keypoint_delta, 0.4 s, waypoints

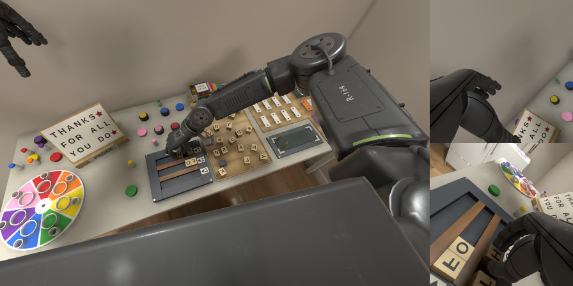R -129 550 256, -6 100 -5, -94 -7 -33, 21, tips 12 24 104, 20 57 106, 5 58 105, -8 36 47, -18 35 43. L -346 194 297, 0 100 0, 22 0 -98, 81, tips 13 10 103, 18 -89 104, 3 -90 105, -11 -90 102, -24 -88 86. Base. Head -13 61. Camera 587, 0 88 48, 100 0 0

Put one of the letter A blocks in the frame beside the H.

R515462506512500503492500498t500494500i500504500m500503500r500498504l500499504 L500500500500500500500500500
